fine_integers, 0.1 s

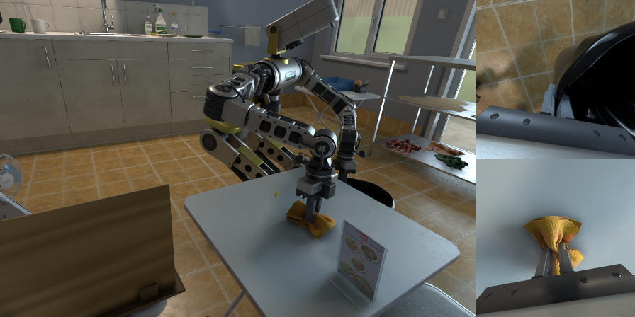R 396 -489 556, 2 -1 -100, 33 94 0, 12. L 397 -28 429, 7 -10 -99, 57 -81 12, 6. Base. Camera 531 -1155 1012, -44 79 -41, 86 51 4
39570,-48905,55643,5250,30712,-124,1214,39667,-2772,42939,28816,9111,566,609,0,0,0

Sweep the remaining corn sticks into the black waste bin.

34433,-46262,54991,5407,30930,23,715,39701,-2809,43025,28723,9075,632,44,0,2,0
